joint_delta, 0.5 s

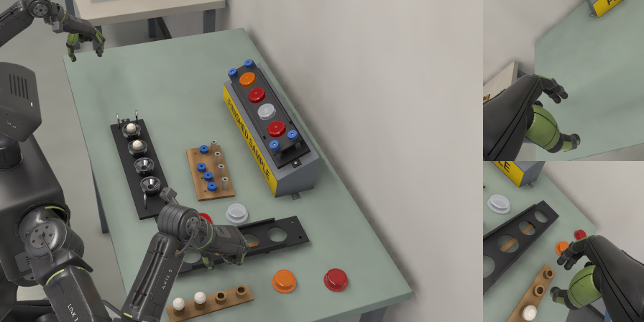R joints 112 95 -76 126 88 -90 34, 348 -395 136, 0 -1 -100, 100 -6 0, 37, tips 15 21 124, 24 73 125, 6 73 125, -10 40 66, -21 39 59. L joints 120 97 -87 110 91 -86 10, 369 473 134, 1 1 -100, -100 4 -1, 62, tips 15 -8 124, 24 -85 125, 7 -85 125, -10 -40 66, -21 -39 60. Torso joints 301. Base. Camera -95 -1113 1261, 40 60 -70, 86 -51 5

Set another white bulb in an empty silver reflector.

R500609495513643555234501t500500500i499500500m500500500r500500500l500500500 L500500500500500500500501t500500500i500500500m500499500l500500499 B500500500
